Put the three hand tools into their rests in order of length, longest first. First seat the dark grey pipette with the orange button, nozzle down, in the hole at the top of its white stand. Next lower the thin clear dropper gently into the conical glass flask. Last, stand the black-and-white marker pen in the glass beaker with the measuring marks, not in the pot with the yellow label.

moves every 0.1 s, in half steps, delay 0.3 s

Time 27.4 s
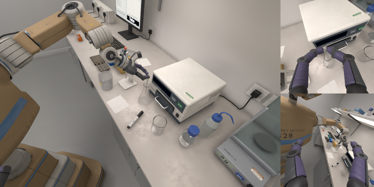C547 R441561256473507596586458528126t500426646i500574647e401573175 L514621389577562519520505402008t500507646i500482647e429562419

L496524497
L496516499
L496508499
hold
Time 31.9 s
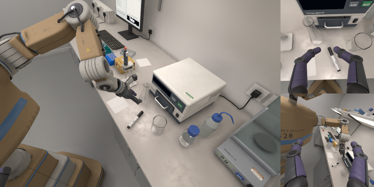C547 R441561255473507596586458528126t500426646i500574647e401573175 L501634362551579533557498418033t500525646i500475647e447550383

L475554438487472516500
L486562467492484511500
L497562493
L501546506
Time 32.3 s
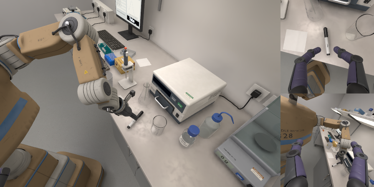C547 R441561255473507596586458528126t500426646i500574647e401573175 L494645344530589535577499436034t500525646i500475647e451552361

L499528508498500500500
hold
hold
L498498502
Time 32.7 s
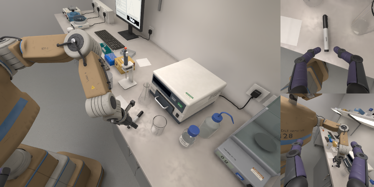C547 R441561255473507596586458528126t500426646i500574647e401573175 L493657342525591534580500440034t500525646i500475647e453562356

hold
hold
hold
L497496504
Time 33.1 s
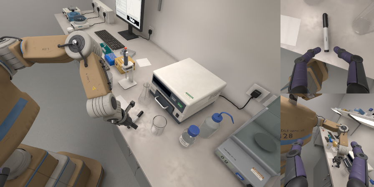C547 R441561255473507596586458528126t500426646i500574647e401573174 L493658342526591534580500440034t500525646i500475647e453563356

L499496506
L499498506
hold
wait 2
L497506504
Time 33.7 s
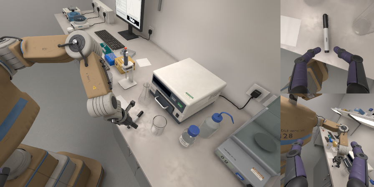C547 R441561255473507596586458528126t500426646i500574647e401573175 L493658343526591533580500440034t500525646i500475647e453563357

L499514508500498500500
L500520508
L500524508
L500524508
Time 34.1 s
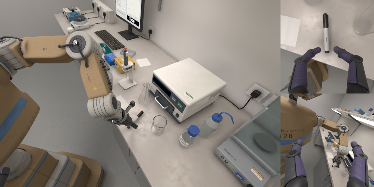C547 R441561255473507596586458528126t500426646i500574647e401573175 L493659343525591534580500440034t500525646i500475647e454563357

L500522508
L500516508
L501512506
L499508504
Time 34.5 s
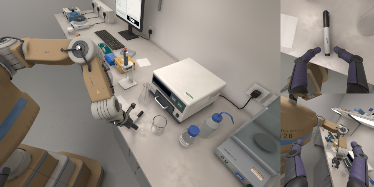C547 R441561255473507596586458528126t500426646i500574647e401573175 L494665344525591534580500441034t500525646i500475647e454567356

hold
hold
hold
hold
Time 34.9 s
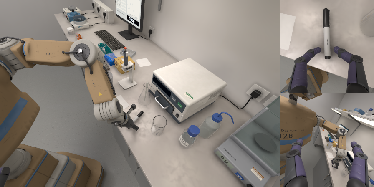C547 R441561255473507596586458528126t500426646i500574647e401573175 L495667345525591534580500440034t500525646i500475647e455570357

L498500502
L498502502
L496502501
L498498502
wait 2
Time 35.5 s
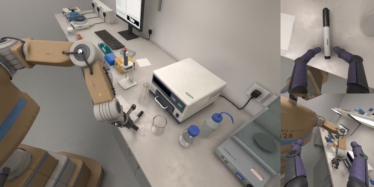C547 R441561255473507596586458528126t500426646i500574647e401573175 L495668345525591534580500441033t500525646i500475647e455570356

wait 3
Lt500495500i500505500
hold
Lt500495500i500506500
Lt500495500i500506500
Lt500495500i500506500
Lt500495500i500506500
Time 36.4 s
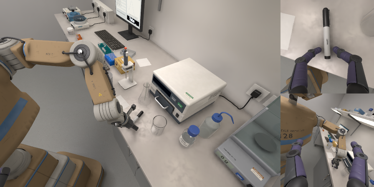C547 R441561255473507596586458528126t500426646i500574647e401573175 L495668345525591534580500440027t500522646i500478647e455570356

Lt500495500i500506500
Lt500495500i500506500
Lt500495498i500509496
L498498502t500489494i500519491
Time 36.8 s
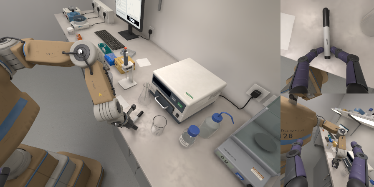C547 R441561255473507596586458528126t500426646i500574647e401573175 L495668345525591534580500440014t500515646i500485647e455570356

Lt500486493i500523489
Lt500491496i500513494
Lt500493497i500510496
hold
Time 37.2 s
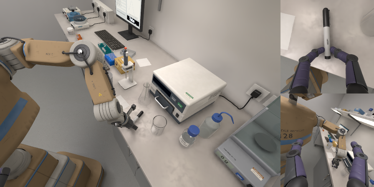C547 R441561255473507596586458528126t500426646i500574647e401573175 L495668345525591534580500440011t500514646i500487646e455570356

hold
L498488502
L498474502500498500500
L498452502498498500500
L502436500494494499500
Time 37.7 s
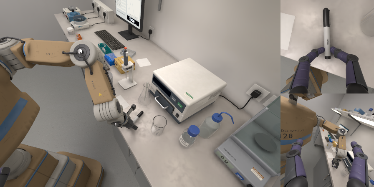C547 R441561255473507596586458528126t500426646i500574647e401573175 L495667345525591534580500440012t500515646i500487646e455570357

L516424499480482500500
L531418498465470500500
L539418497458464498500
L542424496455462500500
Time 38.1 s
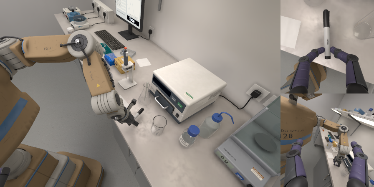C547 R441561255473507596586458528126t500426646i500574647e401573174 L496657345524592531583497444012t500515646i500487646e454564359

L542428494453462499500
L540434493455462500500
L542436494453464499500
L542438494454464497500
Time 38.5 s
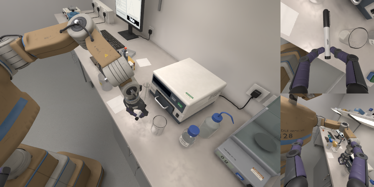C547 R441561255473507596586458528126t500426646i500574647e401573174 L505640343520598506594483472012t500515646i500487646e452556371

L542444494451462499500t500492497i500511496
L542452494451464499500t500493497i500510496
L542456494454466497500t500492497i500511496
L542460492451466499500t500490496i500514494
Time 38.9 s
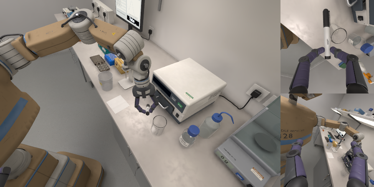C547 R441561255473507596586458528126t500426646i500574647e401573174 L516625340523594474597479511012t500515646i500487646e450556382

L545464490449468499500t500492497i500511496
L543470490452470497500t500490496i500514494
L538476491456472496500t500492497i500511496
L532486494462478495500t500490496i500514494
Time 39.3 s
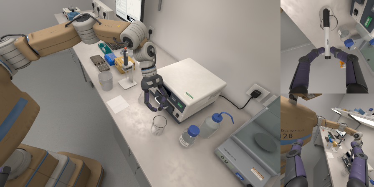C547 R441561255473507596586458528126t500426646i500574647e401573174 L525617338532582452591487539011t500515646i500487646e449559388

L517502497478488496500t500488495i500516493
L502514498492496499500t500487494i500519491
L496510497t500492497i500511496
Lt500493497i500510496
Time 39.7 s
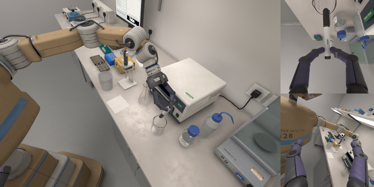C547 R441561256473507596586458528126t500426646i500574647e401573174 L534613336545564437582499557011t500515646i500487646e448569396

hold
hold
hold
hold
L494498497
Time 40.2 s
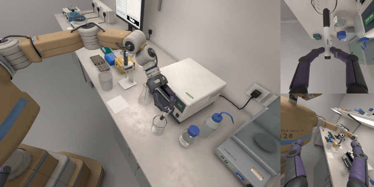C547 R441561256473507596586458528126t500426646i500574647e401573175 L534615336545563437582500558012t500515645i500486646e448571396

hold
L494498497
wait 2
L496506499
L496520501
L495538503
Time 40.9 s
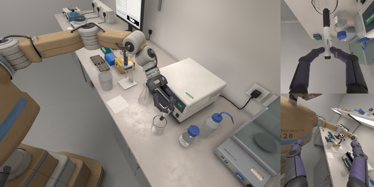C547 R441561256473507596586458528126t500426646i500574647e401573175 L534615335545563437582500558012t500515645i500486646e448571396

L493554503
L493562505
L493564507
L493558505
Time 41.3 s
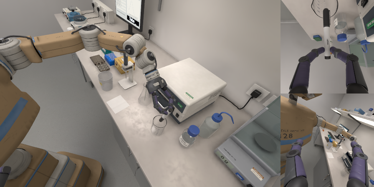C547 R441561255473507596586458528126t500426646i500574647e401573175 L534620336545563437582500557012t500515645i500486646e448574397

L493546503
L494534501
L494522499
L494516499
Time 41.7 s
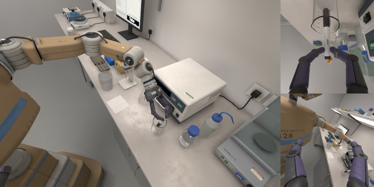C547 R441561256473507596586458528126t500426646i500574647e401573175 L533634337545563437582500557012t500515645i500486646e448581398

L496512499
hold
L496500499500498500500
hold
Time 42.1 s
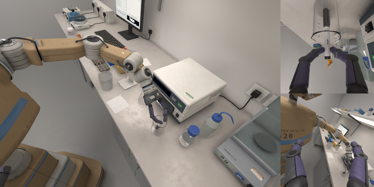C547 R441561256473507596586458528126t500426646i500574647e401573175 L533641337545563437582500558012t500515645i500486646e447585397

hold
hold
hold
Lt500496499i500505498
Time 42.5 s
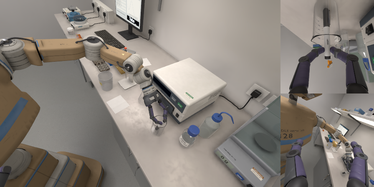C547 R441561256473507596586458528126t500426646i500574647e401573175 L533642337545563437581500558012t500515645i500486646e447586397

Lt500499500i500501500
Lt500502500i500498500
Lt500504500i500496500
Lt500511500i500489500
Lt500514500i500486500
Lt500510500i500489500
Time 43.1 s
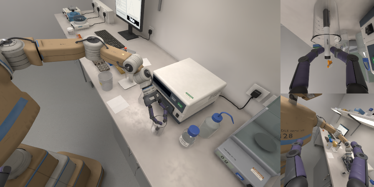C547 R441561256473507596586458528126t500426646i500574647e401573175 L533642337545563437581500558015t500516646i500485647e447586397

hold
hold
hold
hold
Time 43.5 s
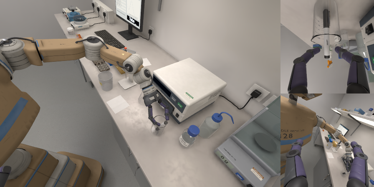C547 R441561256473507596586458528126t500426646i500574647e401573175 L533642337545563437581500558041t500529646i500472647e447586397

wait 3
L496492501
L493484505
L488470510
L484454517e495472517
L476440528
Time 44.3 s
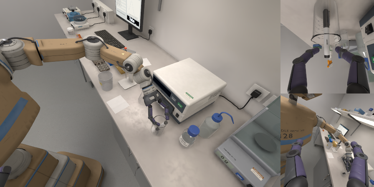C547 R441561256473507596586458528126t500426646i500574647e401573175 L533642337545563437581500558042t500530646i500471647e447585398

L466432540
L463436544
L468444541
L476458530
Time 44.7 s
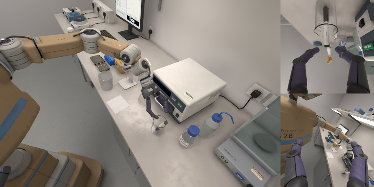C547 R441561255473507596586458528126t500426646i500574647e401573174 L529631342546563437581499558042t500530646i500471647e444580403

L482472519
L490482510
hold
L496496499
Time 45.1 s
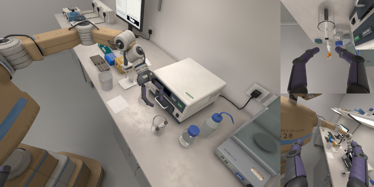C547 R441561256473507596586458528126t500426646i500574647e401573175 L523621350546563437581500558042t500530646i500471647e438575412

hold
hold
hold
hold
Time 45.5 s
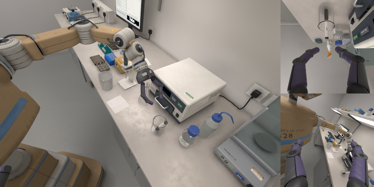C547 R441561256473507596586458528126t500426646i500574647e401573175 L523620351545563437581500558042t500530646i500471647e437574413

hold
hold
hold
hold
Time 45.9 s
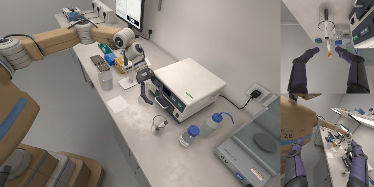C547 R441561256473507596586458528126t500426646i500574647e401573175 L523620351545563437581500558042t500530646i500471647e437574413

hold
hold
hold
hold
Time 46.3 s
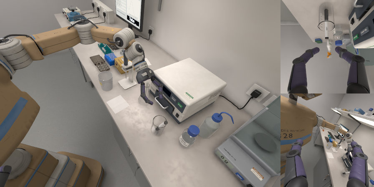C547 R441561256473507596586458528126t500426646i500574647e401573175 L523620351545563437581500558042t500530646i500471647e437574413

done
